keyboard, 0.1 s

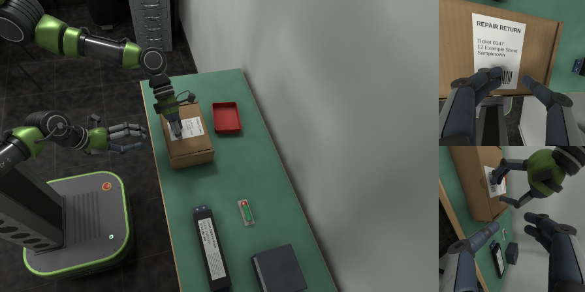R -160 716 434, 92 28 28, 27 -96 8, 40, tips 0 -29 146, 12 28 147, -12 28 146. L -55 780 513, 23 96 -14, 28 -20 -94, 31, tips 0 24 146, 12 -23 147, -12 -25 147. Base. Camera 876, 9 86 51, 99 -10 0

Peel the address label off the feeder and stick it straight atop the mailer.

R> a1 L> d5 r1 w2 z3
